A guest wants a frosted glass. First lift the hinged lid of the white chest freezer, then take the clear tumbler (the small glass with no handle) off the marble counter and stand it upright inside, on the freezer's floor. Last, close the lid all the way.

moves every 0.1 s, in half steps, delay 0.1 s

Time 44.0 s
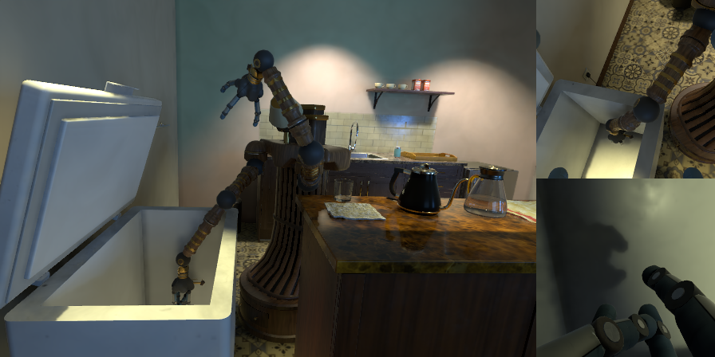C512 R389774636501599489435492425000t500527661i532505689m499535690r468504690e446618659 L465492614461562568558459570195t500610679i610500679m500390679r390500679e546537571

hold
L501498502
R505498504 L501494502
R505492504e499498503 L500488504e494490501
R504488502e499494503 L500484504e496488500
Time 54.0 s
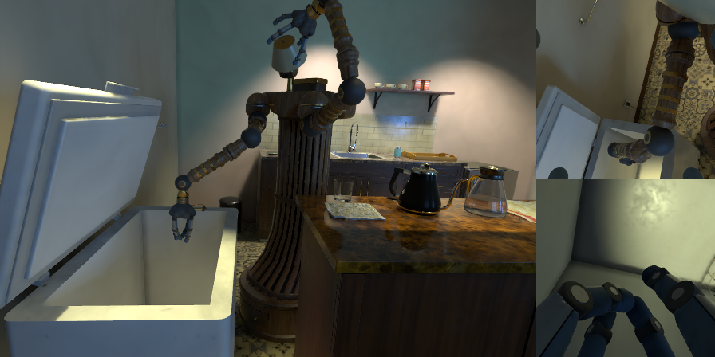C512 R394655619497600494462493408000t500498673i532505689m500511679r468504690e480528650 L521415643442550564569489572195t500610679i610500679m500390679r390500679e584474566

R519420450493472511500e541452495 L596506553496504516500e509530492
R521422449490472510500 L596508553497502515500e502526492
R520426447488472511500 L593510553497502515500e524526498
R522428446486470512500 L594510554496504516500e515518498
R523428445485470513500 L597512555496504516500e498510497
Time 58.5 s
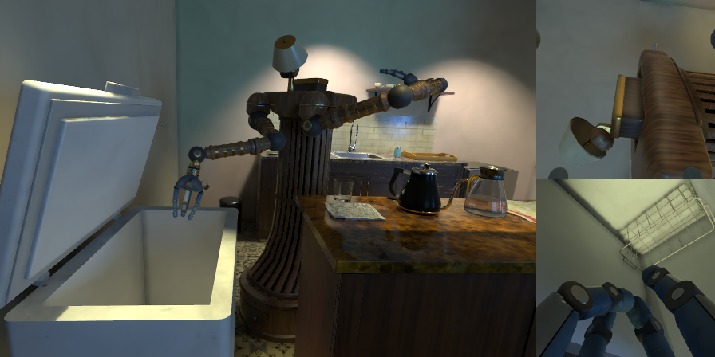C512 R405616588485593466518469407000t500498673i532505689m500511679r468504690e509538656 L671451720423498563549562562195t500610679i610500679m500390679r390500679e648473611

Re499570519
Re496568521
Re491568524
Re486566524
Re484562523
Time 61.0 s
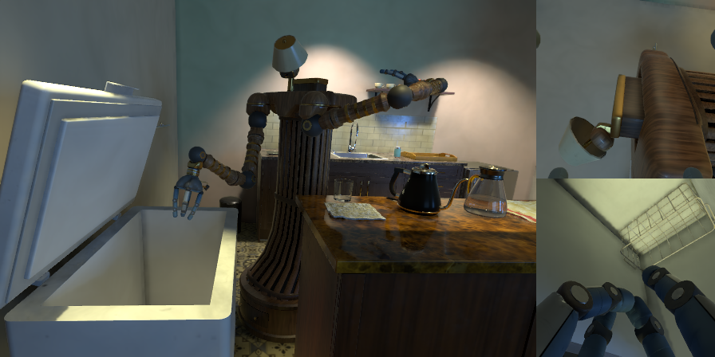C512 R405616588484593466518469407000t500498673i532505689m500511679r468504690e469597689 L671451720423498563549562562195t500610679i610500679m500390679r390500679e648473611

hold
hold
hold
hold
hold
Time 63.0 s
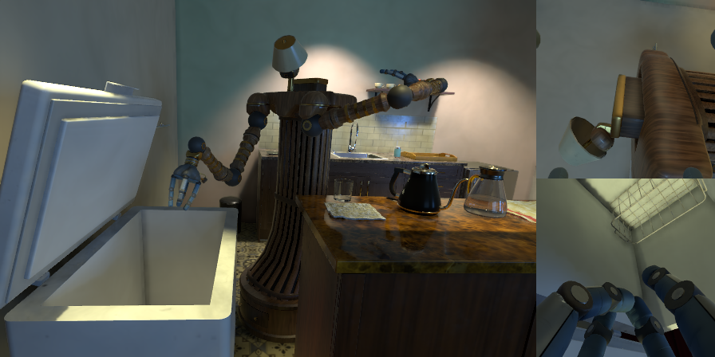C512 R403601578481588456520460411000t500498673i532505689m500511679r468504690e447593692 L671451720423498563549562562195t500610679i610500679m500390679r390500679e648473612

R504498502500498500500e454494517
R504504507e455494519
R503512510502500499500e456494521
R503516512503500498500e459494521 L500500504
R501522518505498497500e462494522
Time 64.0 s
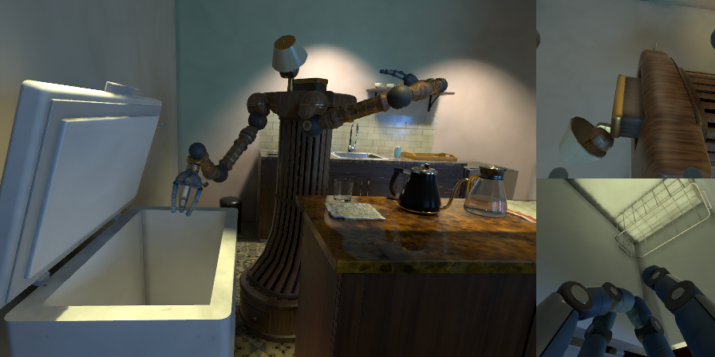C512 R405612585483591462520466408000t500498673i532505689m500511679r468504690e427592705 L671451720423498563549562562195t500610679i610500679m500390679r390500679e648473612

R501520518505500497500e481496511
R500516516e484496509
R501512513503500498500e490496506
R501506509
hold
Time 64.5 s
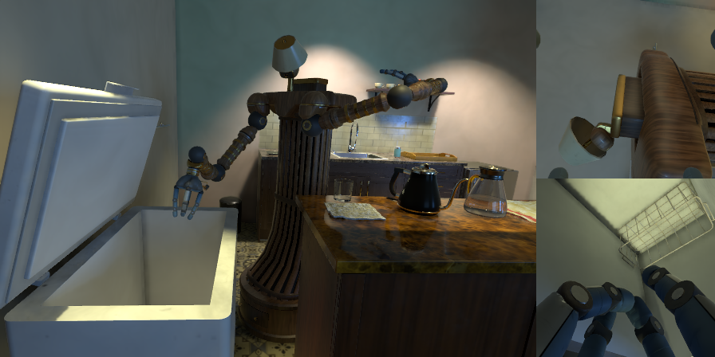C512 R405616588485593466519469407000t500498673i532505689m500511679r468504690e423591708 L671451720423498563549562562195t500610679i610500679m500390679r390500679e648473612

hold
hold
Rt500517495m499516509
Rt500531486
Rt500526487m499513507
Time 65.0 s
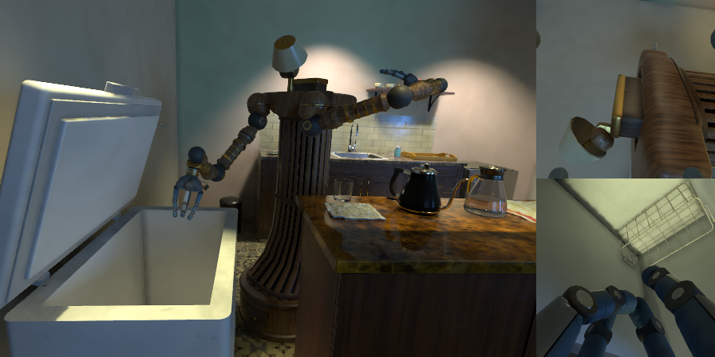C512 R405616588485593466519469407000t500513669i532505689m500524686r468504690e423591708 L671451720423498563549562562195t500610679i610500679m500390679r390500679e648473612

Rt500515490
Rt500506495
Rt500505496m500499500
Rm500500501
hold
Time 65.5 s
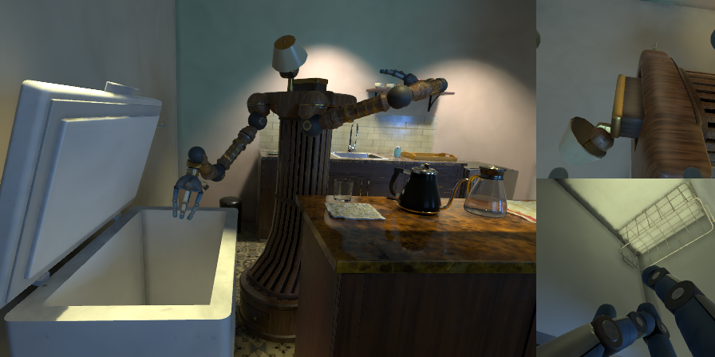C512 R405616588485593466519469407000t500525663i532505689m499533690r468504690e423591708 L671451720423498563549562562195t500610679i610500679m500390679r390500679e648473612

Rm500499500
R506496503m500502500
R516488504500498500500
R530476504499494498500m500499499
R546462503500490496500t500504496m500496499
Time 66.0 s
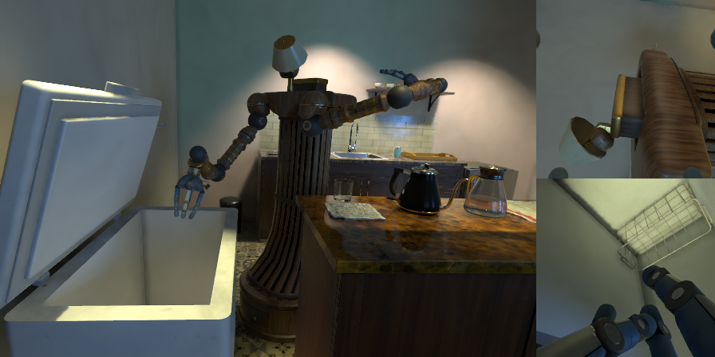C512 R409614588486593465521468407000t500527661i532505689m499537691r468504690e424591708 L671451720423498563549562562195t500610679i610500679m500390679r390500679e648473612

R560454504500488496500t500504496m500496499
R574444504500484496500t500503498
R583438503500482496500
R584436505500482496500t500501499
R585436504501482495500m500498500
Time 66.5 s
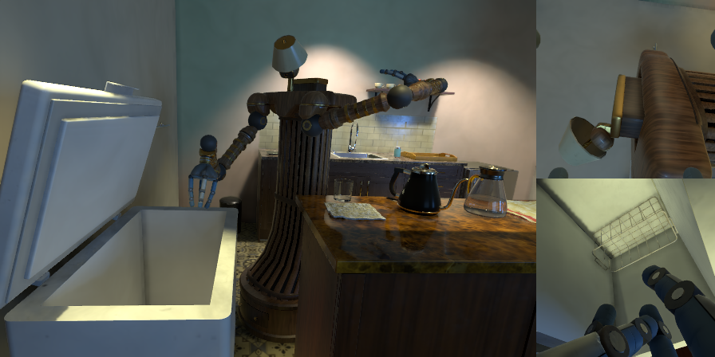C512 R429599589495593463533467412000t500528661i532505689m499536690r468504690e426589702 L671451720423498563549562562195t500610679i610500679m500390679r390500679e648473611

R583434503501482495500t500501498
R584436505500482493500m500497499e504472463
R585436504499482494500t500501499m500496499e487458466
R585434504499482494500t500503498e467440466
R584434505499482494500m500498500e455426466
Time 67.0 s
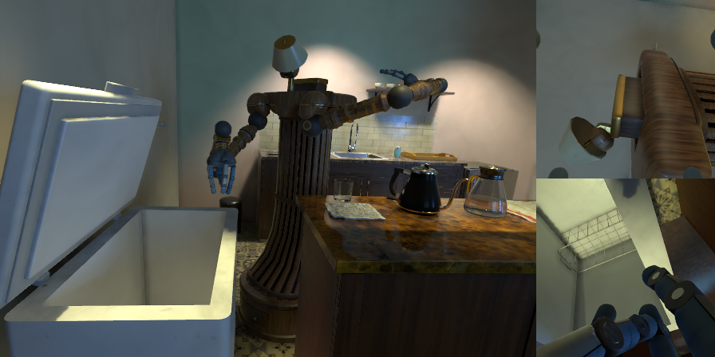C512 R453581589505593463546465418000t500527661i532505689m499536690r468504690e423579693 L671451720423498563549562562195t500610679i610500679m500390679r390500679e648473611

R584438505500482493500t500501499e455418466
R585438504500482493500t500502498m500496499e461412465
R589440502500480493500e467406463
R592446502500480493500t500501499e473404462
R593450501500480493500t500501499e496424461
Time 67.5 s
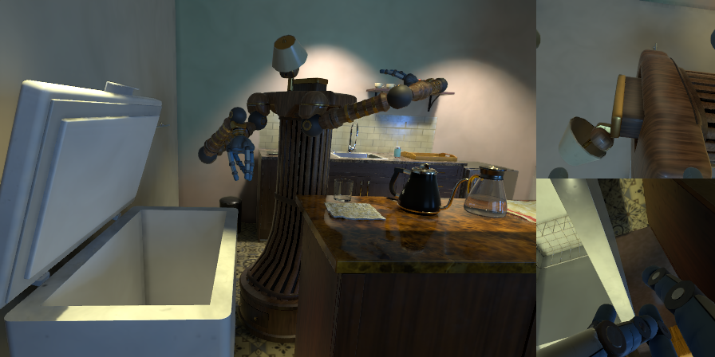C512 R478566589515592465558463427000t500527661i532505689m499535690r468504690e413555684 L671451720423498563549562562195t500610679i610500679m500390679r390500679e648473611

R595454500499480491500m500498500e523454456
R597458499499480491500t500501499
R598464498499480491500
R600468497499480494500m500496499
R603474498499480494500t500500499
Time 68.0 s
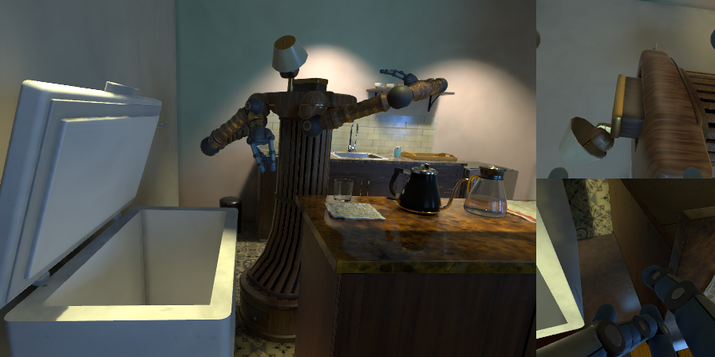C512 R505555588527591469568459439000t500527661i532505689m499536691r468504690e423546672 L671451720423498563549562562195t500610679i610500679m500390679r390500679e648473612

R602478496499480494500
R604484495499480494500t500504496
R604488495498480492500t500504497e561484465
R604490495498480492500e560484468
R604492495499480494500t500502498
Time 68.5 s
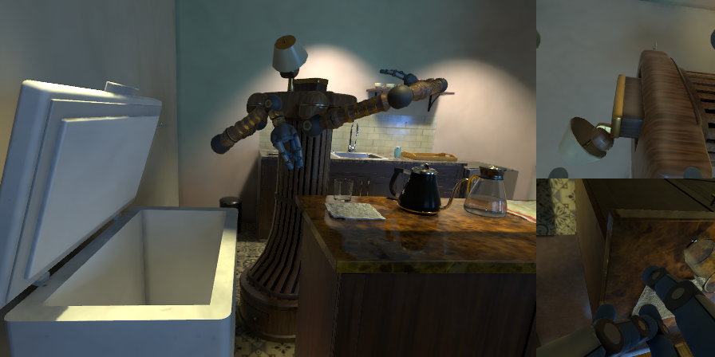C512 R534551586537589475576455453000t500528660i532505689m499536690r468504690e439541662 L671451720423498563549562562195t500610679i610500679m500390679r390500679e648473611

R604494495499480494500t500500499
R604494495498480492500m500497499
R603496494497480495500t500505495
R597504492497484495500t500503497
R583520491498490497500m500499500
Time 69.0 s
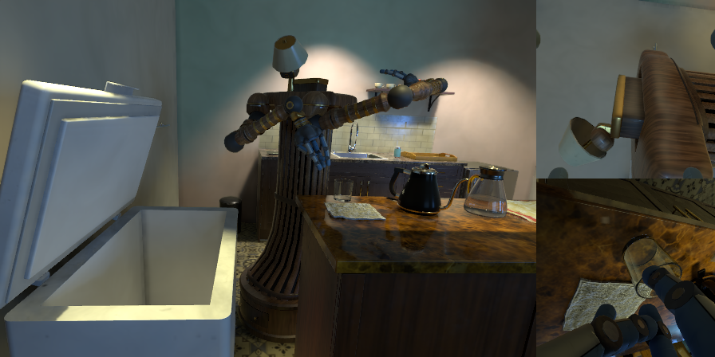C512 R563551583545587482581451468000t500528659i532505689m499535690r468504690e459538654 L671451720423498563549562562195t500610679i610500679m500390679r390500679e648473611

R561528490498494497500
R539526491m500499500e540514498
R520520495
R507510500
hold
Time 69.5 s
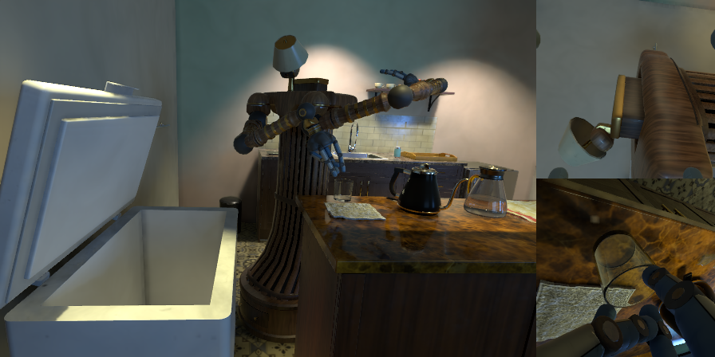C512 R574557581547587483582450470000t500528660i532505689m499536690r468504690e468540654 L671451720423498563549562562195t500610679i610500679m500390679r390500679e648473611

hold
hold
hold
Rt500503498
Rm500497500
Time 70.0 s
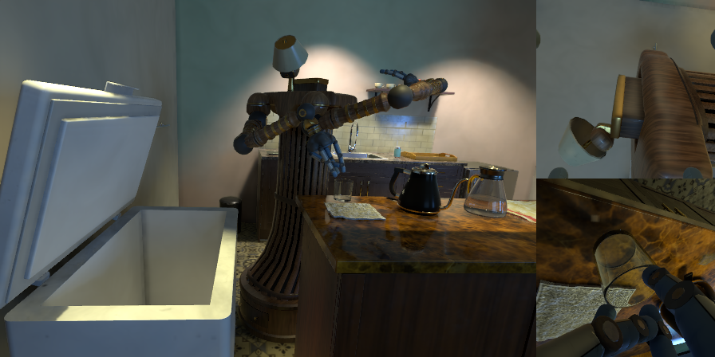C512 R573557581547587483581450470000t500528660i532505689m499536690r468504690e467540654 L671451720423498563549562562195t500610679i610500679m500390679r390500679e648473611

Rt500503498
Rt500500501m500495499
Rt500501499m500496499
Rt500496503
Rt500490507
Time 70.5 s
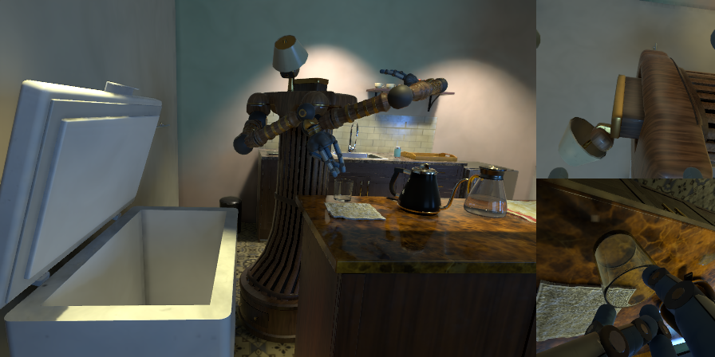C512 R573557581547587483581450470000t500527661i532505689m499537691r468504690e467540654 L671451720423498563549562562195t500610679i610500679m500390679r390500679e648473611

Rt500489507
Rt500488507
Rt500487507
Rt500487507
Rt500486506
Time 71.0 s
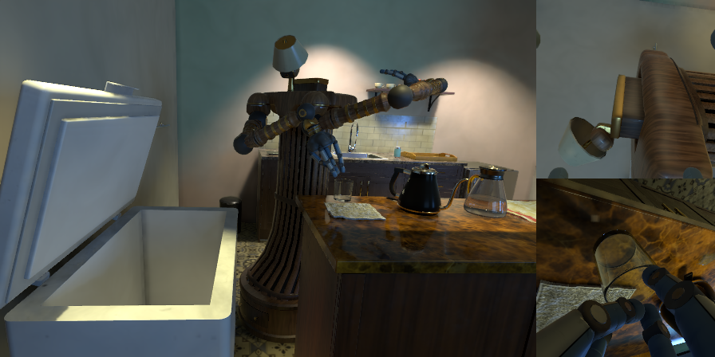C512 R573557581547587483581450470008t500507673i532505689m499534690r468504690e467540654 L671451720423498563549562562195t500610679i610500679m500390679r390500679e648473611

Rt500486506
Rt500487505
Rt500494502
Rt500498500
Rt500501498
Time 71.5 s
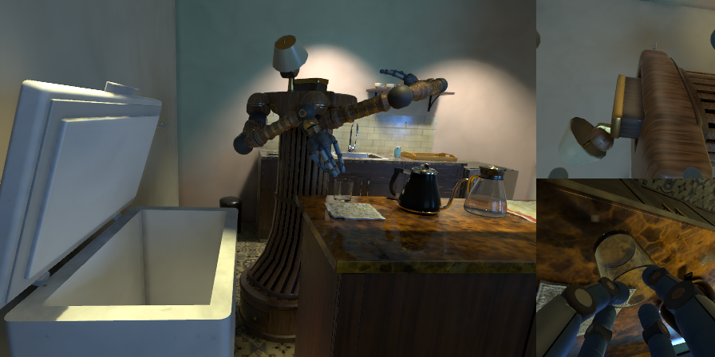C512 R573557581547587483581450470023t500492679i532505689m499534690r468504690e467540654 L671451720423498563549562562195t500610679i610500679m500390679r390500679e648473611

Rt500501498
Rt500506496
Rt500507496
Rt500506496
Rt500503497
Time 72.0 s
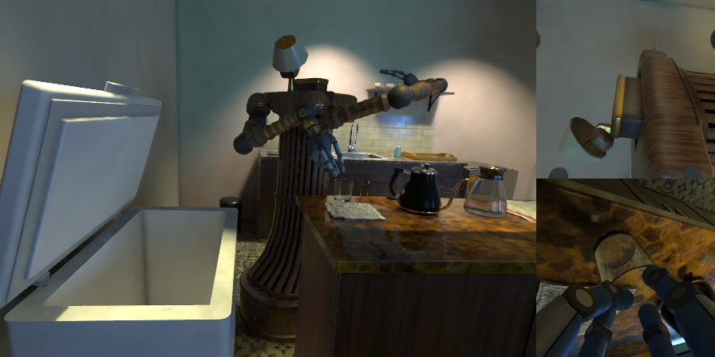C512 R573557581547587483581450470016t500499674i532505689m499534690r468504690e467540654 L671451720423498563549562562195t500610679i610500679m500390679r390500679e648473611

Rt500502498
Rt500502497
Rt500502497
Rt500502497
Rt500503497
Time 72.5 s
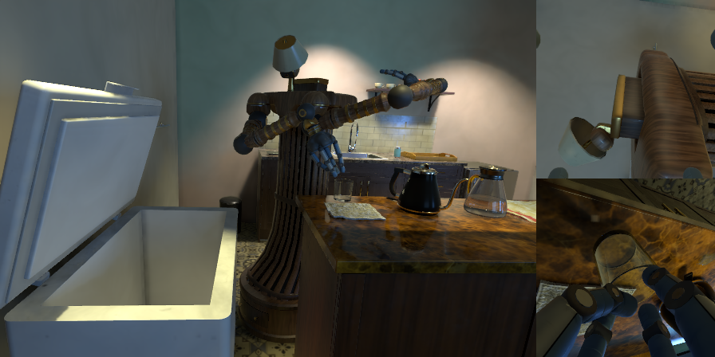C512 R573557581547587483581450470012t500503669i532505689m499534690r468504690e467540654 L671451720423498563549562562195t500610679i610500679m500390679r390500679e648473611

Rt500503496
Rt500503496
hold
Rt500501498
Rt500499500
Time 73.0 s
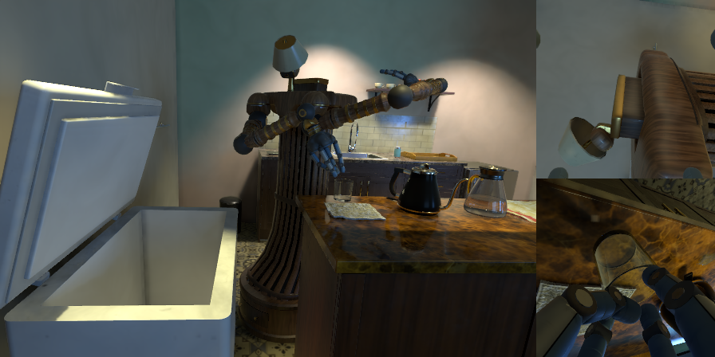C512 R573557581547587483581450470008t500506664i532505689m499534690r468504690e467540654 L671451720423498563549562562195t500610679i610500679m500390679r390500679e648473611

Rt500496503
hold
Rt500497503
hold
hold
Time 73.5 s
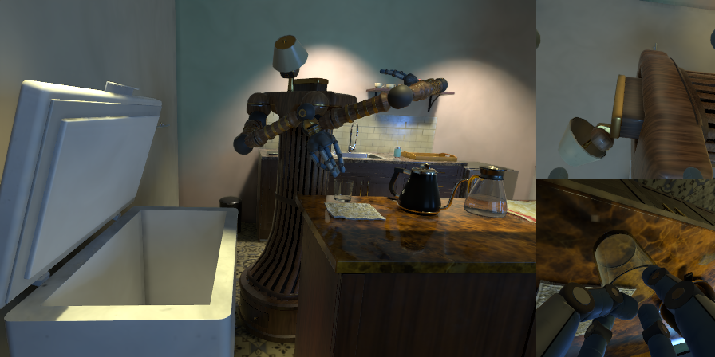C512 R573557581547587483581450470012t500502667i532505689m499534690r468504690e467540654 L671451720423498563549562562195t500610679i610500679m500390679r390500679e648473611

hold
hold
Rt500500501
Rt500499501
hold
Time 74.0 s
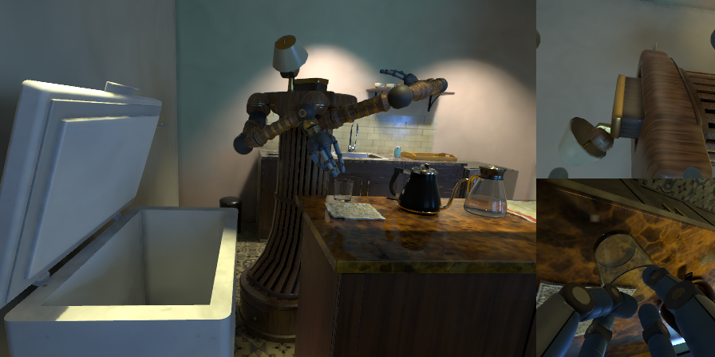C512 R573557581547587483581450470013t500502669i532505689m499534690r468504690e467540654 L671451720423498563549562562195t500610679i610500679m500390679r390500679e648473611

Rt500499501
hold
R498500504
R497508502t500499501
R494518501
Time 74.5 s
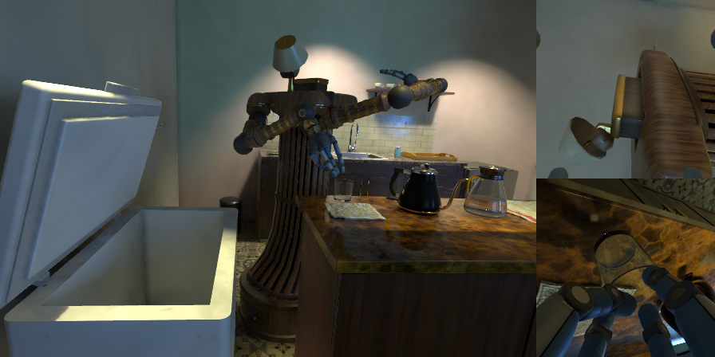C512 R573558581547587483581450470014t500501670i532505689m499534690r468504690e467541654 L671451720423498563549562562195t500610679i610500679m500390679r390500679e648473611

R493526500t500499502
R492528498t500499502
R493524500t500499502
R496518500t500498502
R498514504
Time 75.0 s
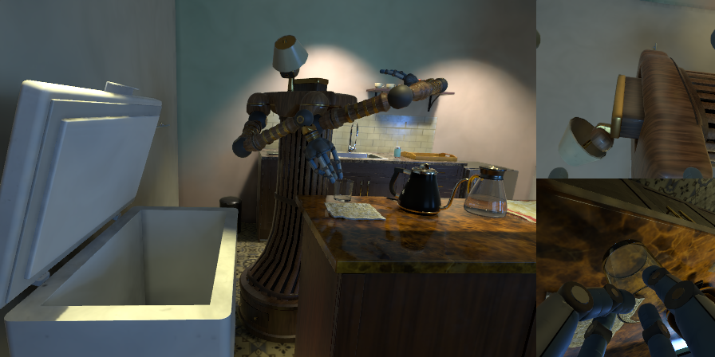C512 R571565580547587483581450470016t500499673i532505689m499534690r468504690e466545655 L671451720423498563549562562195t500610679i610500679m500390679r390500679e648473611

R499514503
R501512502
R505508501
hold
R501500502
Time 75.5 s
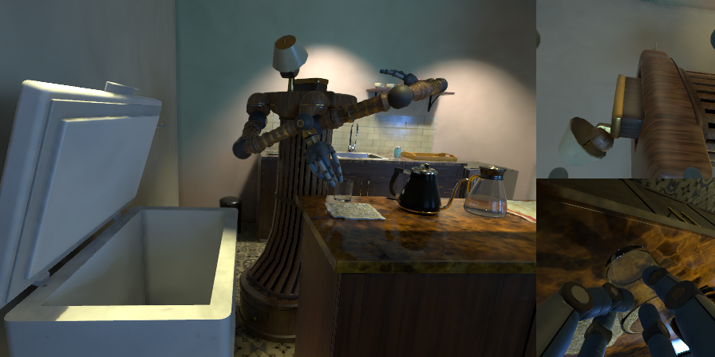C512 R572568580547587483581450470017t500498673i532505689m499534690r468504690e466547656 L671451720423498563549562562195t500610679i610500679m500390679r390500679e648473611

hold
hold
Rm501508500
Rm501488496
Rm501481494
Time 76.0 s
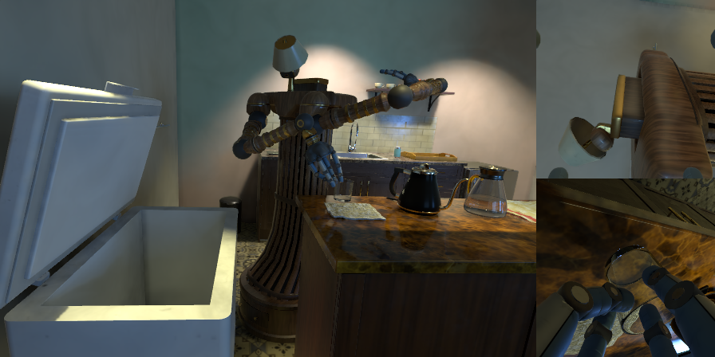C512 R572568580547587483581450470017t500498673i532505689m500534689r468504690e466547656 L671451720423498563549562562195t500610679i610500679m500390679r390500679e648473611

Rm500481494
Rm500485494
Rm500488494
Rm500488494
Rt500503497m500485492
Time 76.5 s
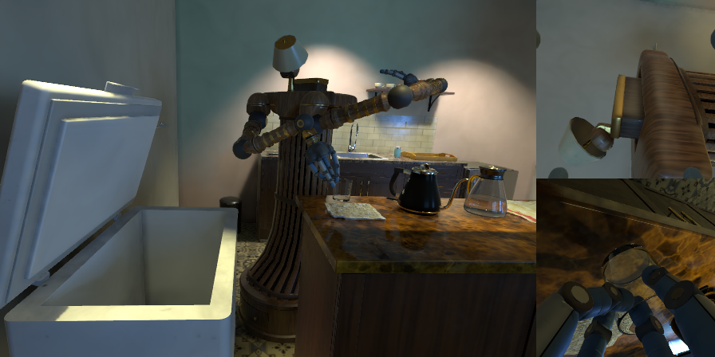C512 R572568580547587483581450470000t500497674i532504689m500515683r468503690e466547656 L671451720423498563549562562195t500610679i610500679m500390679r390500679e648473611

Rt500503496m499483491
Ri500502500
Rt500505495r500502500
Rt500507494m500485492
hold
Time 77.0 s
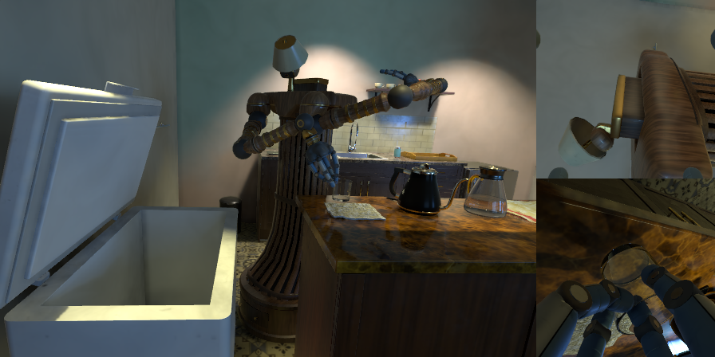C512 R572568580547587483581450470000t500497671i532504689m500513682r468502690e466547656 L671451720423498563549562562195t500610679i610500679m500390679r390500679e648473611

R504494502502500503500
R507490500502500508500t500506495
R511488498503500510500
R512488500505500513500t500506495
R513486499505500516500t500506494
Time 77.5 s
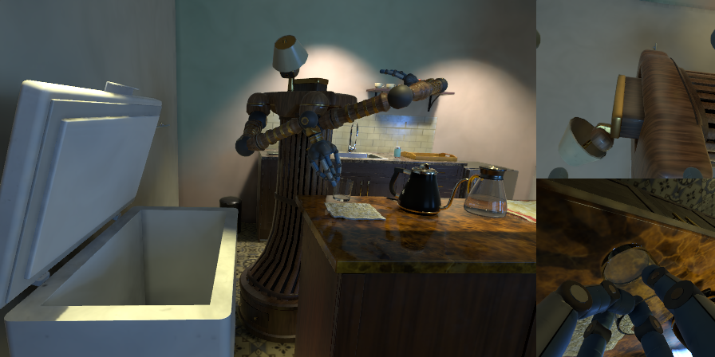C512 R574566579540590486585457469000t500498670i532504690m500514682r467503690e472540653 L671451720423498563549562562195t500610679i610500679m500390679r390500679e648473611

R513484499504500514500t500507494
R513486499504500514500t500508493
R512486497504500514500
R511484498504500511500
R507480500502500508500t500502501
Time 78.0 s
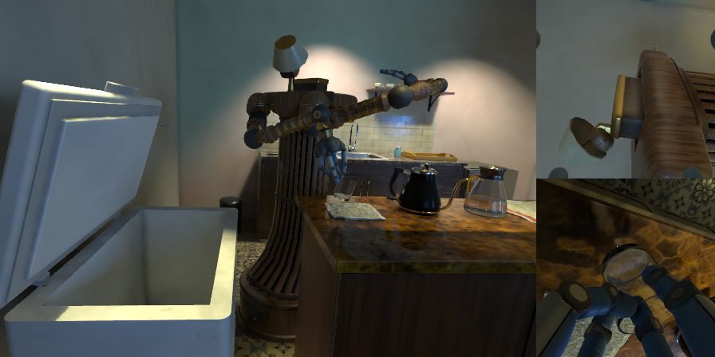C512 R577563578528595490590470467000t500501667i532505690m500515683r467503690e483529650 L672451720423498563549562562195t500610679i610500679m500390679r390500679e648473611

R504480502500500504500t500503499
R502482503t500504498
R498490504t500505497
Rt500506496
hold
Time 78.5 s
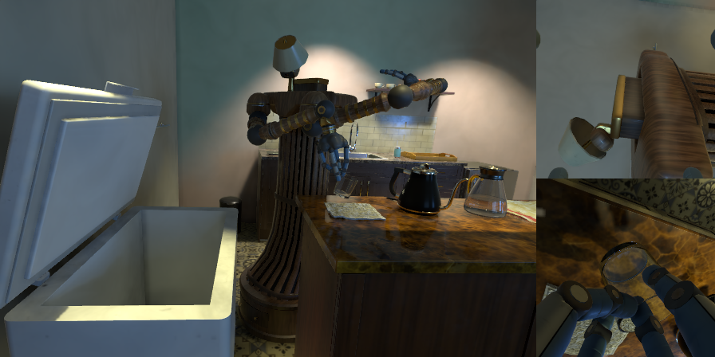C512 R578560578526596491590472467000t500502668i532505690m500515683r467503690e485527650 L671451720423498563549562562195t500610679i610500679m500390679r390500679e648473612

hold
R495496503502500503500
R489494502502500508500
R484492500503500512500
R479494500505500516500
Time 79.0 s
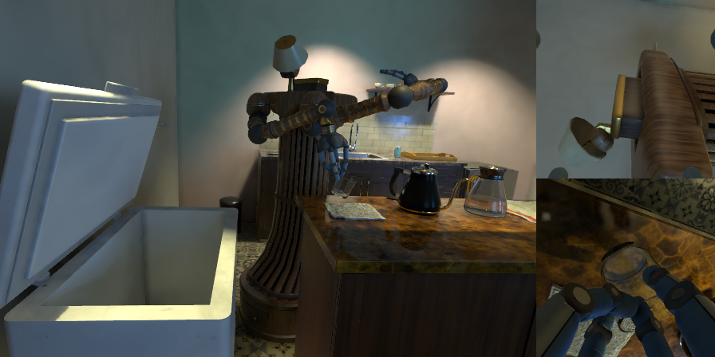C512 R575559577521598492592478467000t500502668i532505690m500516683r467504690e487524650 L671451720423498563549562562195t500610679i610500679m500390679r390500679e648473611

R478494501506500518500
R478492501506500518500
R477492500506500518500
R477492500505500516500
R482492501505500513500
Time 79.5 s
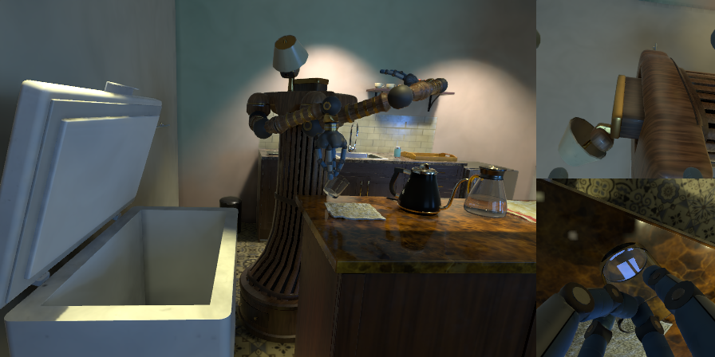C512 R569558577505600498594495466000t500502668i532505690m500516683r467504690e494516650 L672451720423498563549562562195t500610679i610500679m500390679r390500679e648473611

R485494502503500510500
R493496504501500506500
hold
R499498503
hold
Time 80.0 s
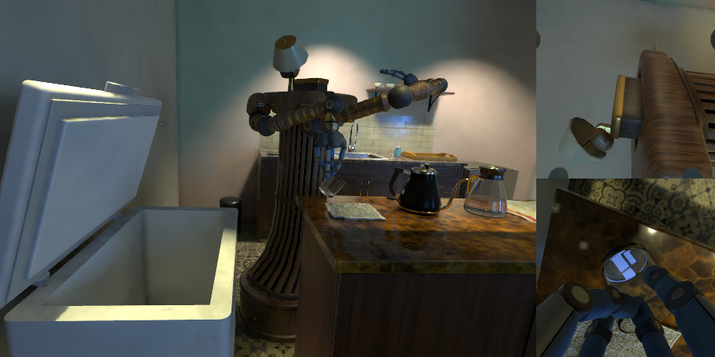C512 R567557577500600500594500466000t500503668i532505690m500516683r467504690e497514650 L672451720423498563549562562195t500610679i610500679m500390679r390500679e648473611

R498498504
R492502507497500495500
R488506507497500490500e464514498
R482508508495500487500e456524496
R480506509493500483500e445530497
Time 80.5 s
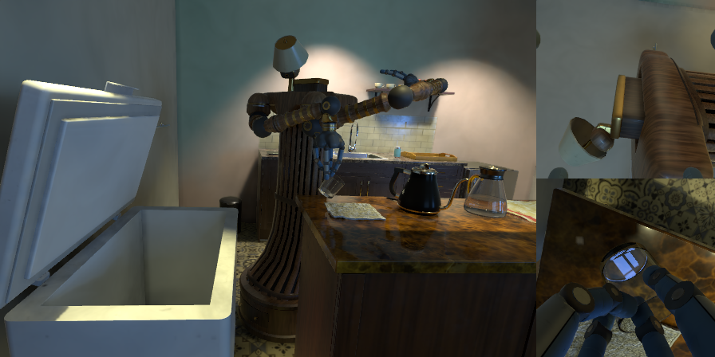C512 R565559578506600497594494466000t500502668i532505690m500516683r467504690e488518649 L672451720423498563549562562195t500610679i610500679m500390679r390500679e648473612

R480508509494500482500e444536503
R480508509494500482500
R483508510494500482500
R481508511494500482500
R480510509494500482500
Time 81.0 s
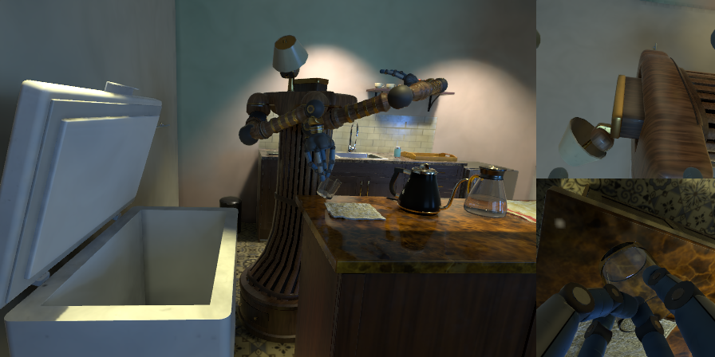C512 R560562579522597491592476467000t500502668i532505690m500516683r467504690e471530651 L671451720423498563549562562195t500610679i610500679m500390679r390500679e648473612

R480510509493500483500
R483510510493500483500
R484510509494500482500
R484512509494500482500
R484512509494500482500
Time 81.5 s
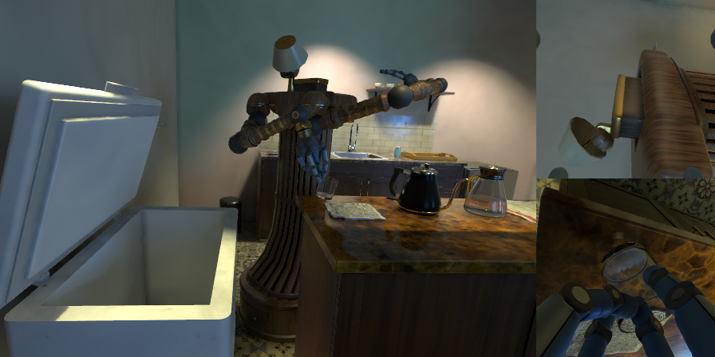C512 R556565581537592485586460469000t500502668i532505690m500516683r467504690e459542656 L671451720423498563549562562195t500610679i610500679m500390679r390500679e648473612

R487508510495500487500
R491506508497500490500
R492504507498500492500
R494506506498500492500
R493504504496500493500
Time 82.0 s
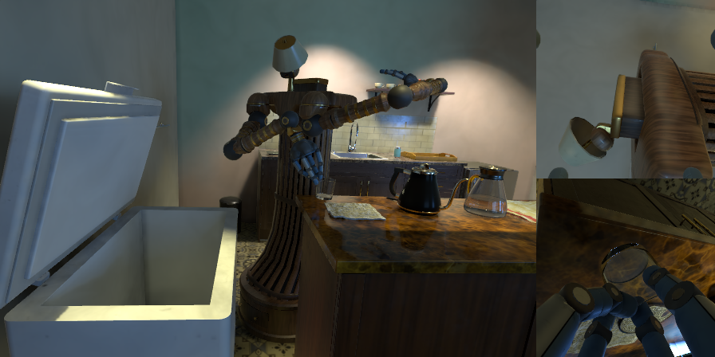C512 R554567582546587481582451471000t500502668i532506690m500516683r467504690e453550660 L671451720423498563549562562195t500610679i610500679m500390679r390500679e648473611

R493504504496500493500
R494504506498500492500
R494504506498500492500
hold
hold
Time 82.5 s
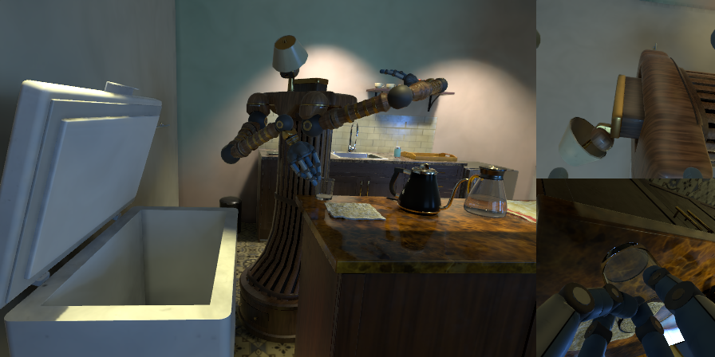C512 R552568582551583479578445472000t500502668i532506690m500516683r467504690e450555663 L671451720423498563549562562195t500610679i610500679m500390679r390500679e648473611

hold
Rt500491507m500495497
Rt500485511m500490495
Rt500483511
Rt500494504
